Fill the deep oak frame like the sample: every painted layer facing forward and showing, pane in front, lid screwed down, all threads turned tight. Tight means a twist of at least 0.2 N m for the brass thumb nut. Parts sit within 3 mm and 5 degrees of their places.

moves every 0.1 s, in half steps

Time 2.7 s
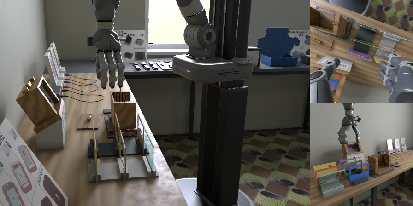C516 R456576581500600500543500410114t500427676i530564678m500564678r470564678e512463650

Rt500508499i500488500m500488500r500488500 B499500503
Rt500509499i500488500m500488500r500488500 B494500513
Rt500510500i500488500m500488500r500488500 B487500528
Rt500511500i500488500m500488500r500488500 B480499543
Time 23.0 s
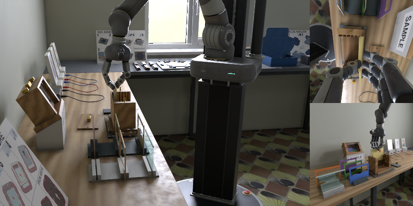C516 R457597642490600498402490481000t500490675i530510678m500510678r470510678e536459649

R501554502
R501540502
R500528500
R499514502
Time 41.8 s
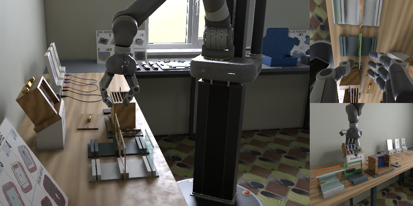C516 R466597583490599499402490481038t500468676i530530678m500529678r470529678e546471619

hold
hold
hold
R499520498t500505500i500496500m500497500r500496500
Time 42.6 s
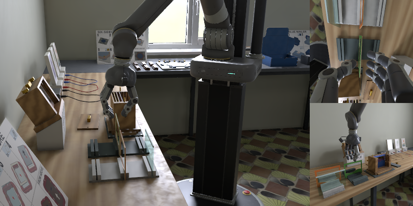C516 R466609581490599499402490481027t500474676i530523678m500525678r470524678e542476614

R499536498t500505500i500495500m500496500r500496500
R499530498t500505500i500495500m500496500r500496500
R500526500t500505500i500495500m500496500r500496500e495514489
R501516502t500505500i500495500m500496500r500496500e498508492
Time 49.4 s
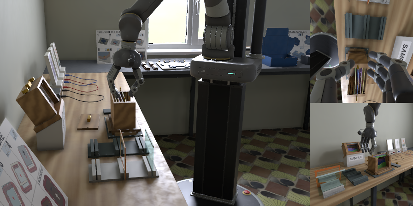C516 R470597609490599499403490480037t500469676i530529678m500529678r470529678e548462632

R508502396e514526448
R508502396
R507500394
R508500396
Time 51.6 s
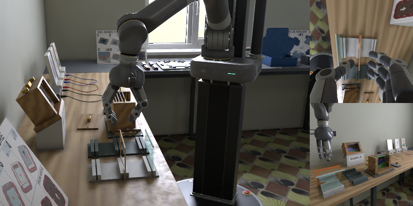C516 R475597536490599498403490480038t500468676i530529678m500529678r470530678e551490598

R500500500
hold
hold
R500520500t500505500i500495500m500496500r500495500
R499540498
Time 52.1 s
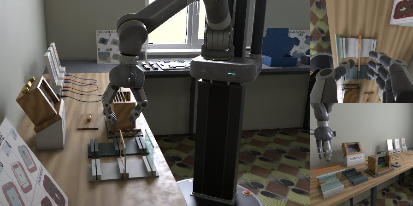C516 R475598536490599498403490480036t500469676i530528678m500529678r470529678e550491597

R499552498i500495500m500496500r500495500
R499552498t500504500i500495500m500496500r500495500
R500546500t500504500i500495500m500496500r500495500
R498536501t500504500i500495500m500496500r500495500
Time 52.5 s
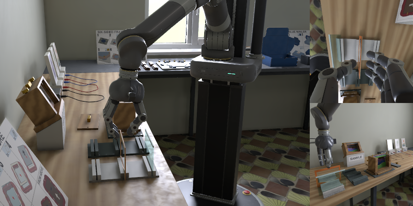C516 R475610535490599498402490480026t500475676i530522678m500524678r470522678e549496594

R498530501t500504500i500495500m500496500r500495500e501516489
R500526500t500504500i500495500m500496500r500495500
R502516499t500504500i500495500m500496500r500495500
R501504502t500504500i500495500m500496500r500495500
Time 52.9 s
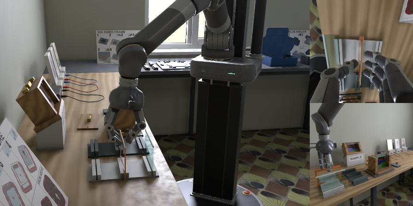C516 R475615535490599498403490480017t500479676i530516678m500519678r470516678e549499593

Rt500504500i500495500m500496500r500495500
Rt500504500i500495500m500496500r500495500
Rt500504500i500495500m500496500r500494500
Rt500504500i500495500m500496500r500495500
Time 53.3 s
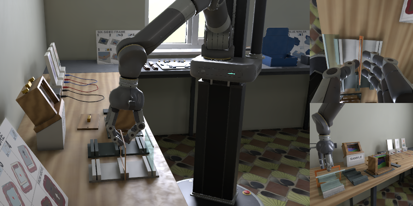C516 R475615536490599498403490480008t500483676i530510678m500514678r470510678e549499593

Rt500504500m500495500
Rt500499500i500499499m500495500
Ri500500499m500495500
Rt500504499i500497499m500499500r500497499
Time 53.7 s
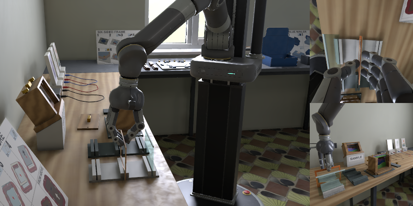C516 R475615536490599498403490480002t500484676i530509678m500509678r470508679e549499593

Rt500513495i500493498m500497498r500493497
Rt500520491i500489496m500493496r500490495
Rt500520490i500488495m500492496r500489495
R500502500r500489495
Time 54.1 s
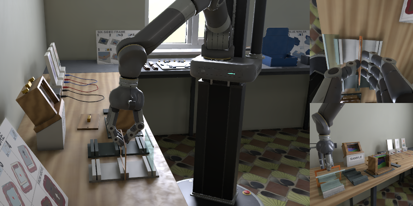C516 R475615536490599498403490480000t500487675i530507678m500508677r470507678e549499593

Rt500519491
R500500500
Ri500488495
hold
R500488500
R500468500
R500442500
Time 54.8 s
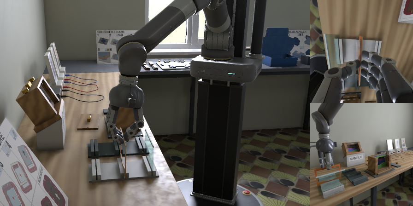C516 R475612535490599498403489480000t500487675i530507678m500508677r470507678e549497593

R501420502
R500406500
R500400500
R499398504
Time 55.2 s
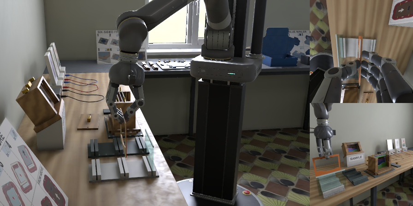C516 R475592536490599498403489480000t500487675i530507678m500508677r470507678e551489599

R498398509
R498416530
R498444565
R497472592
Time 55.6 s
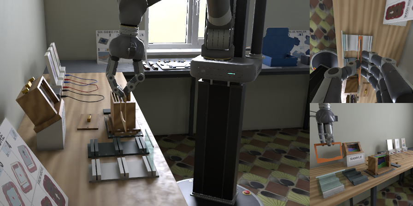C516 R475575540489599498403489480000t500487675i530507678m500508677r470507678e554478607

R494490604
R494498604i500487494e514458550
R496500603
R496500603
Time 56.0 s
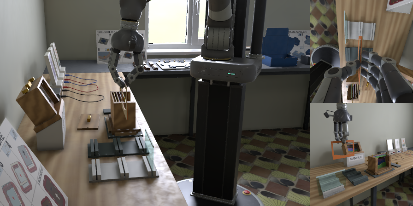C516 R474573566490599497403489480000t500487675i530507678m500508677r470507678e557468620

R495500605
R495500605
R496500603
R496500603
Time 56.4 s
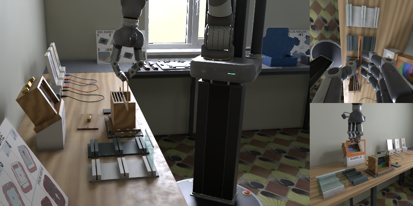C516 R473573589490599497403489480000t500487675i530507678m500508677r470507678e558460633

R495500605
R494498604
R494498604
R496500603
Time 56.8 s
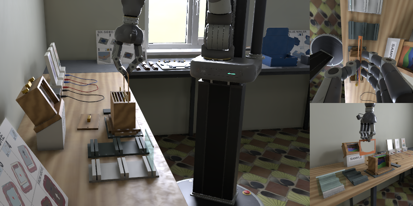C516 R472573610490599497403489480000t500487675i530507678m500508677r470507678e558454646

R495500605
R496500601
R495500597
R497500584
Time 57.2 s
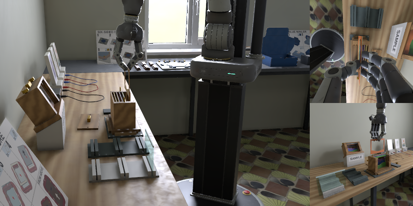C516 R470573635490599497403489480000t500487675i530507678m500508677r470507678e559451658

R497500563
R498500536
R500500515
hold
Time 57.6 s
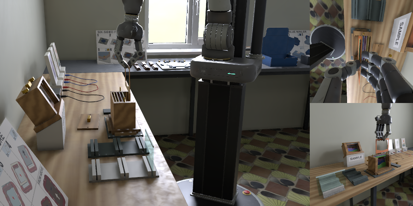C516 R470573645490599498403490480000t500487675i530507678m500508677r470507678e559451662

hold
hold
R496520499
R494540500i500486493m500494497
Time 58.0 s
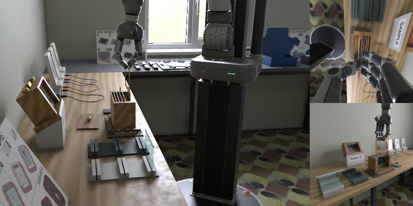C516 R470575644490599498402490480000t500487675i530507678m500508677r470507678e558451660

R494540500
R498528501500502500500
R501522502e491506476
R500524500
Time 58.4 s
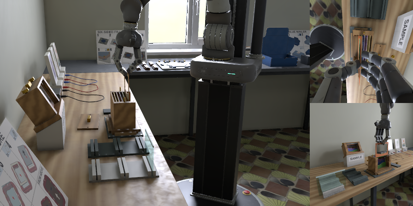C516 R469581645490600498402490481000t500487675i530507677m500508677r470507678e554453653

R502536499
R501546502
R500558500
R500566500
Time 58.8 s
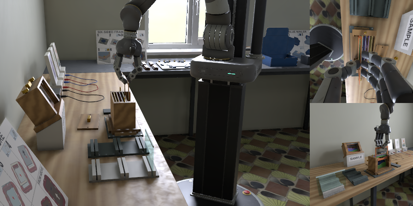C516 R469592644490600498402490481000t500487675i530507677m500508677r470507678e549456646

R501564502
R502554501
R502540501
R501528502
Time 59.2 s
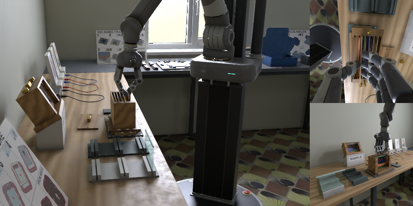C516 R470604644490600499402490481000t500487675i530507677m500508677r470507678e541461641

R499514502
hold
hold
R499498502t500514494i500490495m500496498r500491496
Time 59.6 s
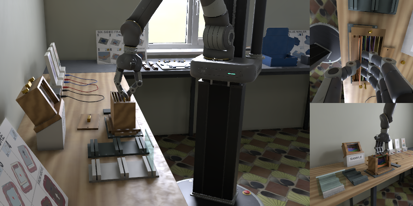C516 R469606644490600498402490481000t500487675i530507677m500508677r470507678e539461640

R498492501t500505499i500496499m500499500r500497499
R500472500t500499500i500501500m500501500r500501500
R502454491t500498500i500502500m500502500r500502500
R511456459t500497499i500503499m500503499r500503499
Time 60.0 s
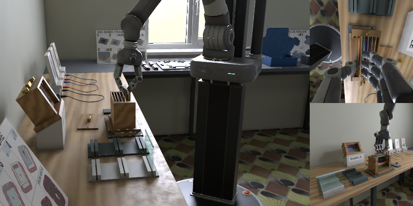C516 R470599643490599498402490481002t500484676i530509678m500510677r470509678e544459643

R520472426t500496500i500504500m500504500r500504500
R525488405t500488500i500515500m500513501r500515500
R525496399t500484500i500516500m500517501r500516500
R527500399t500488500i500516500m500515501r500515500
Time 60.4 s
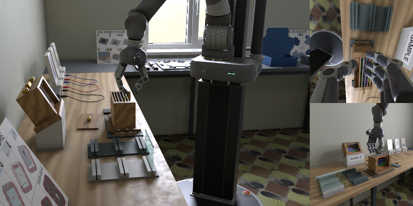C516 R475597622490599499402490481027t500472676i530523677m500523678r470523678e551459638

R527502399r500509500e525512457
R527500399i500505501e525514455
R525500399e523516458
R525500399m500501500e522518460
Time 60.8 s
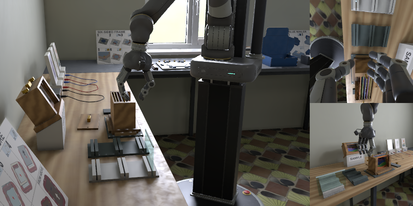C516 R481597600490599499402490481037t500468676i530530678m500529678r470529678e557462628

R527500399e522520460
R527500399e521522459
R526502401e521526457
R526502401498498501500
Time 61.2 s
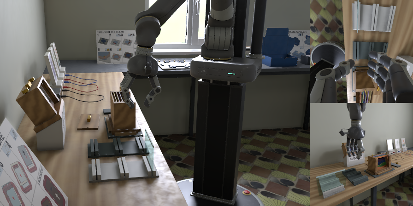C516 R487597577490599499402490481038t500468676i530530678m500529678r470530678e562467618

R527500399
R527500399
R526500401
R524500404
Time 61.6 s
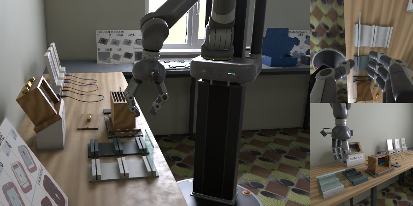C516 R493597555490599499402490481038t500468676i530530678m500529678r470530678e566475609

R522500410
R517500429
R513500451
R507500475
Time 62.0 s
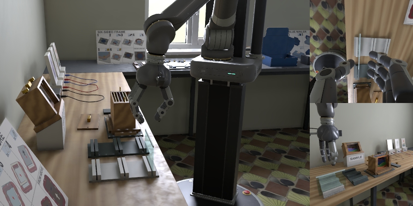C516 R497597541490599499402490481038t500468676i530530678m500529678r470530678e567481602

hold
hold
hold
R501520498t500504500i500494500m500495500r500495500
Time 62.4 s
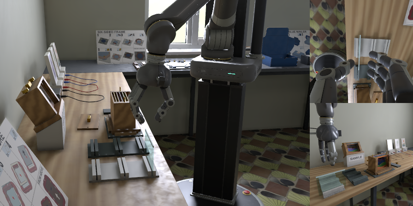C516 R497597541490599498402490481038t500468676i530530678m500529678r470530678e567482602

R501540496
R501552496t500504500i500494500m500495500r500495500
R503552495t500504500i500494500m500495500r500495500
R503546497t500504500i500494500m500495500r500495500
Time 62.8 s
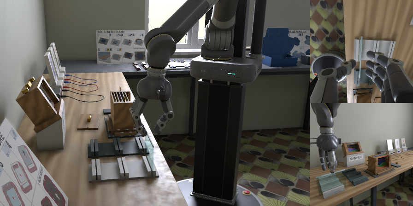C516 R497609539490599498402490480026t500473676i530522678m500523678r470523678e566487598

R501536498t500504500i500494500m500495500r500495500
R498530501t500504500i500494500m500495500r500495500
R498526501t500504500i500494500m500495500r500495500
R500516500t500504501i500494500m500495500r500495500
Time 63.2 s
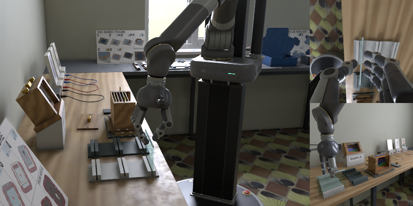C516 R497615539490599498402490481016t500478676i530515678m500517678r470517678e565490595

R502504499t500504501i500494500m500495500r500495500
Rt500505500i500494500m500495500r500495500
Rt500506500i500494500m500495500r500495500
Rt500506500m500495500r500494500
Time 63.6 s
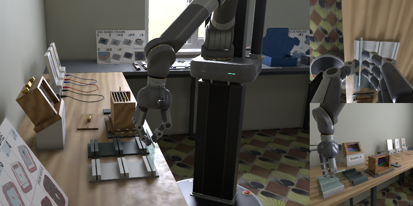C516 R497615539490599498402490481005t500483676i530508679m500511678r470511678e565490595

Rt500505500m500495500r500495500
Rt500504498i500497498m500498499r500498499
Rt500510495i500492496m500496497r500496497
Rt500517491i500488495m500492496r500492496
Rt500519490i500487494m500491496r500491496
R500496500
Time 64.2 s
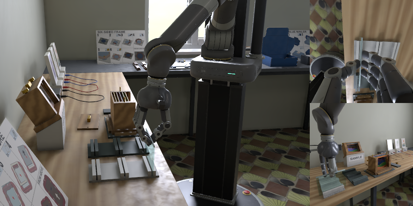C516 R497615539490599498402490481000t500487675i530507678m500508677r470508677e565490595

R500476500
R500454500
R501430502e516472520
R501414502
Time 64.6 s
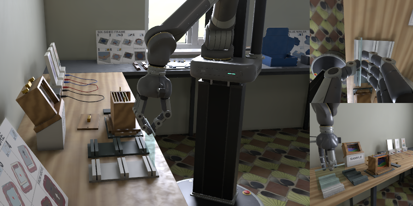C516 R497606539490599498402489481000t500487675i530507678m500508677r470508677e567486598

R500404500
R498398501
R497396505
R496402516
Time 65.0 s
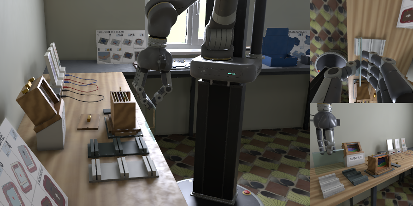C516 R497581540490599497403489480000t500487675i530507678m500508677r470508677e569477606

R490428546
R481458578
R477482596
R477494600
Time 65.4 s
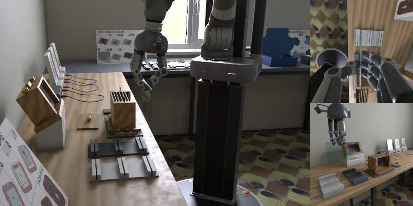C516 R494573555490599497403489481000t500487675i530506678m500508677r470508677e569467618

R477500600
R475500603
R477500602
R477498602e496474551
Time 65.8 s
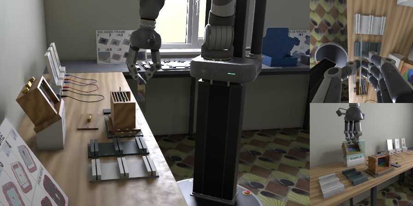C516 R488573580490599497402489481000t500487675i530506678m500508677r470508677e567459631

R479498600
R479500600
R475500603
R475500603
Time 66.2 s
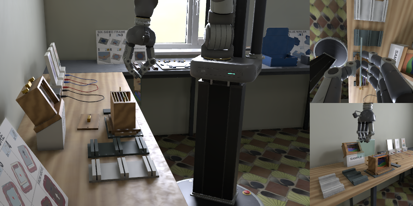C516 R483573603490599497403489480000t500487675i530506678m500508677r470508677e565454644

R477500602
R479498600
R477498600
R477500600
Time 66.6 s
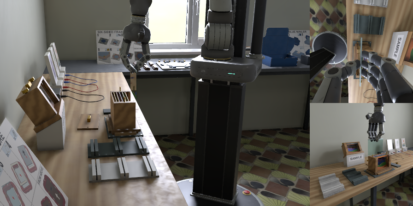C516 R478573625490599497403489480000t500487675i530506678m500508677r470508677e563451656

R478500598
R480500591
R483500571
R489500549
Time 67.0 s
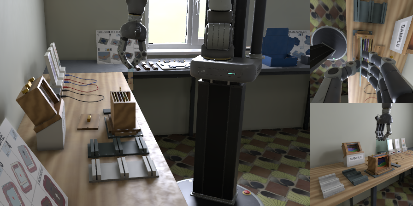C516 R474573643490599497402490481000t500487675i530506678m500508677r470508677e561450664

R495500524
hold
hold
hold
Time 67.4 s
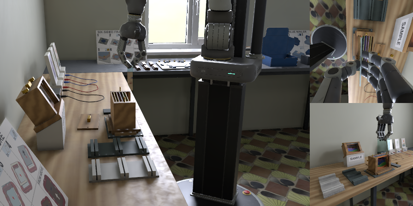C516 R473573645490599498402490480000t500487675i530506678m500508677r470508677e561450665

hold
R497518497500502500500
R496538495
R496540495
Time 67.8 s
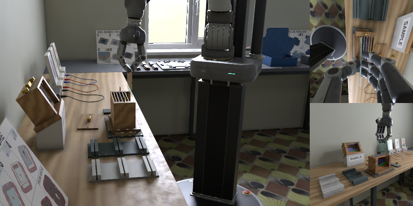C516 R473579644490599498402490481000t500487675i530506678m500508677r470508677e559451659

R498530499500502500500
R501524502
R502524499
R500532500
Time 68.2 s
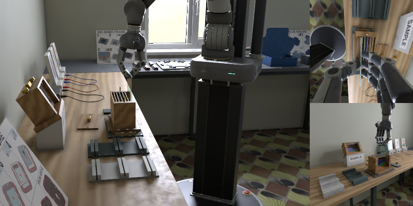C516 R473584644490600498402490482000t500487675i530506678m500508677r470508677e556453652

R500544500
R500558500
R500564500
R500562500
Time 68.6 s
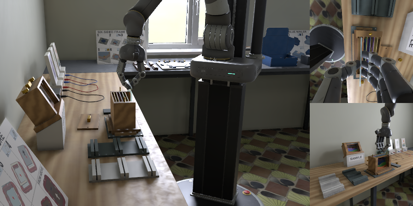C516 R473598644491600499402490482000t500487675i530507678m500508677r470508677e549457643

R501554502
R502540501e475516478
R502526499
R500512500
